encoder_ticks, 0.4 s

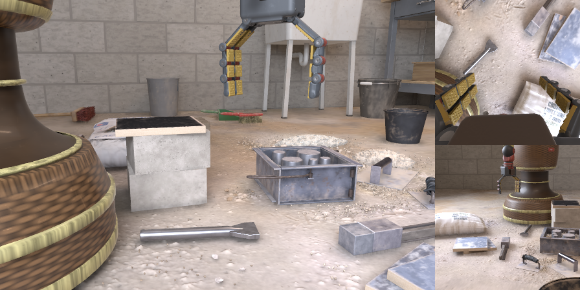R joints 62 76 9 87 0 6 -61, 288 -476 299, 1 -1 -100, -2 -100 1, 131. Torso joints 24. Camera -255 -720 347, 82 53 -21, 54 -84 0
2749,2914,2156,3043,2052,2113,1358,131,24

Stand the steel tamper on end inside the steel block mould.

2715,2929,2224,3074,2032,1934,1553,78,24
